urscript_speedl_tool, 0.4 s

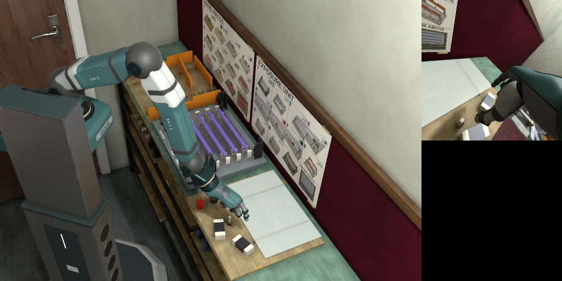R 82 1275 1030, 21 97 13, 76 -8 -65, 50, tips 15 3 124, 15 92 126, 7 44 74. Base. Camera 2225, 0 68 73, 100 0 0

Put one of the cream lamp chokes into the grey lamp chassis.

speedl(in_tool([-0.071, 0.110, 0.082, -0.08, 0.07, 0.21]), a=5)
rq_move(113)
set_thumb([0.000, -0.002, 0.000])
set_index([0.000, 0.003, 0.000])
set_middle([0.000, 0.000, 0.000])
set_base([0.000, 0.000, 0.000])
